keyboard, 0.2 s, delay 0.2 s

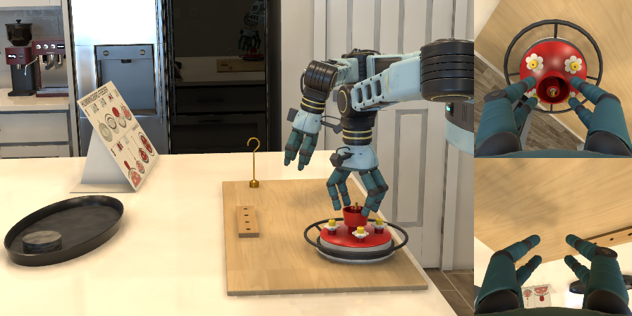R 144 433 1729, -25 96 8, -34 -1 -94, 37, tips 19 -26 131, 19 27 131, -19 26 131, -19 -26 131. L 240 452 1411, 0 100 0, -76 1 65, 50, tips 19 33 131, 19 -33 131, -19 -33 131, -19 33 131. Base. Camera 567, 0 24 97, 100 2 0

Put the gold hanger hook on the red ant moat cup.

R> a10 f7 w30 i1 q6 j5 L> a17 r31 s1 q14 x12 thumb 0 -2 0 index 0 2 0 middle 0 2 0 ring 0 -1 0
